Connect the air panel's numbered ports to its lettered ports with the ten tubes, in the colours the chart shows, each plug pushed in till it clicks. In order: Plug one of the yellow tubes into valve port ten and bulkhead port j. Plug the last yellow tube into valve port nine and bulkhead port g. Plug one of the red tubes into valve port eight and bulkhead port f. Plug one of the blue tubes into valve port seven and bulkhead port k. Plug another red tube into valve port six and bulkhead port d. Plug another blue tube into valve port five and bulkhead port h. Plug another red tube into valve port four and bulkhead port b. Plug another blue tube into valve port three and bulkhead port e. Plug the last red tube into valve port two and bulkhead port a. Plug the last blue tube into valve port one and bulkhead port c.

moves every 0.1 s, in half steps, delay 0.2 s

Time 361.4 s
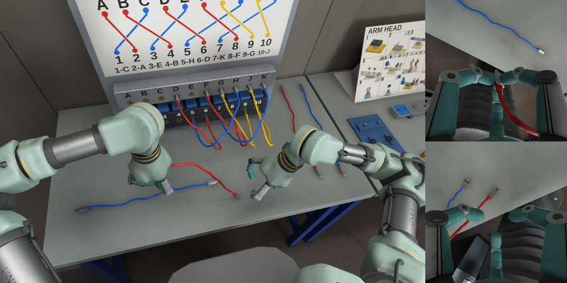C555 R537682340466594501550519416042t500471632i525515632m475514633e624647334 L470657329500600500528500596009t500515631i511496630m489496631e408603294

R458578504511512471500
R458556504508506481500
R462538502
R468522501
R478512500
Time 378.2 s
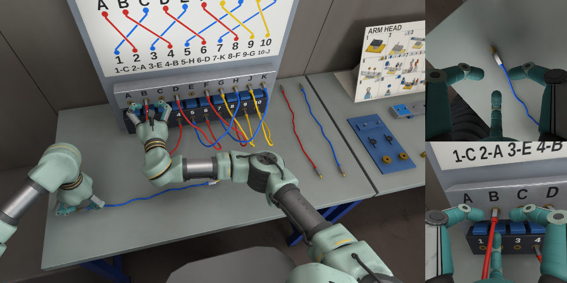C555 R454660395472505596579558521043t500471633i526515633m475514633e542658339 L409696329487599497476500597042t500529633i525486632m475486632e387643267

R576396410465478489500e544476520
R574404411459476490500e525478514
R574422415457478492500e511488507
R573444421456480498500e504492504
R571458427456482502500e526466516
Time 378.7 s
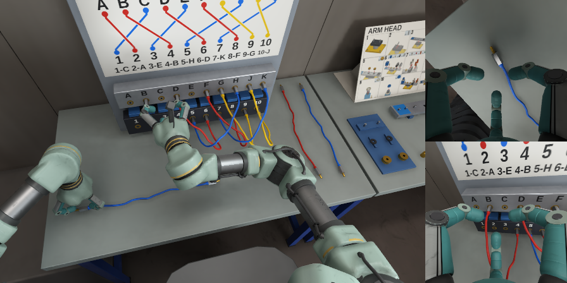C555 R470642376461526588580557519042t500471632i525515633m475514633e553656343 L409696329487599497476500597042t500529633i525486632m475486632e387643268

R572470431454484504500e561426530
R578480432452488507500e600390537
R600496428438492508500
R622514428425498509500
R637540443412508508500
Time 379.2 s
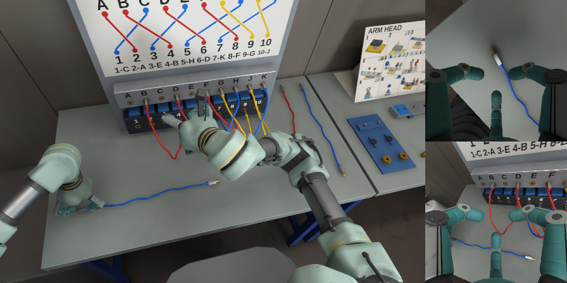C555 R485634360449552569577563510042t500471632i525515633m475514633e563645348 L409696329487599497476500597042t500529633i525486632m475486632e387643268

R641564466410518507500e657522479
R644584492410530503500e651548463
R643596506410538501500e648564450
R638596513413544498500e639556440
R628590512421546497500e622548436
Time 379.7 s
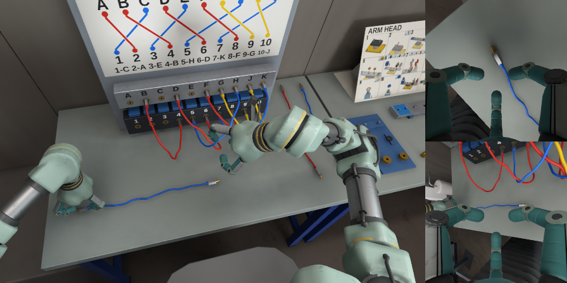C555 R513645349449580532572560465042t500471632i525515633m475514633e597640347 L409696329487599497476500597042t500529633i525486632m475486632e387643267

R603572510438540498500
R577552507456530498500
R542528502474516498500
hold
hold
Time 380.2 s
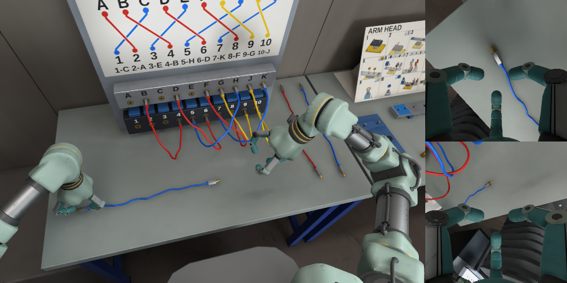C555 R539664351454589499554527420042t500471632i525515633m475514633e623650334 L410696329486599497476500597042t500529633i525486632m475486632e387643267

hold
R500498498
hold
hold
R502498498 L500496498
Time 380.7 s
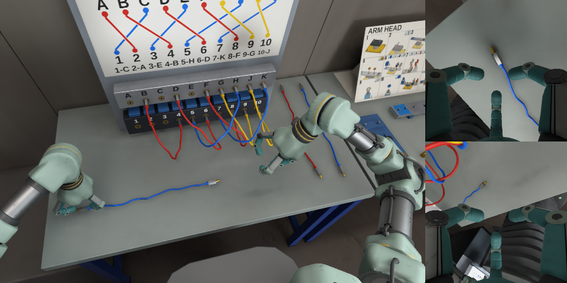C555 R541665351454589496552523418042t500471632i525515633m475514633e625650333 L409696329486599497476500597042t500529633i525486632m475486632e387643267

R502498500
hold
L500498498
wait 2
L496510498t500494500i496502500m504502500
L492526499
L486548499i496502500m504502500
L482560500t500501500i499500500m500499500
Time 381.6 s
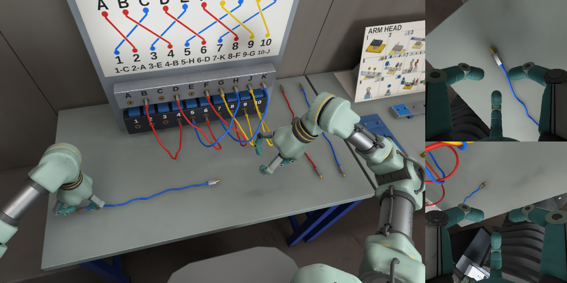C555 R542666351454589496552523418042t500471632i525515633m475514633e625650333 L409696329486599497476500597041t500528633i524486632m475486632e387643267

L484560498500500500500t500500499i497502499m503501499
L488550497t500499500i498501500m502501500
L494536497t500499499i498501499m502501499
L498522498t500497499i496502498m504503498
L500510498t500499500i499500500m501500500
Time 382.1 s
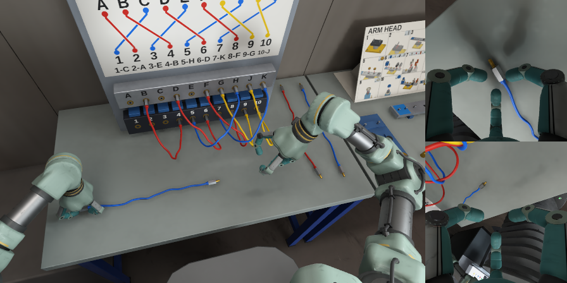C555 R542666351455589496552523418042t500471632i525515633m475514633e625650333 L406709329487599497476500597031t500524632i520488632m479488632e388650265

Lt500498499i497502499m503502499
Lt500501501i502499502m498499502
Lt500500501m498499502
hold
Lt500496500i497502500m501501502
Lt500495500i496503500m503502502
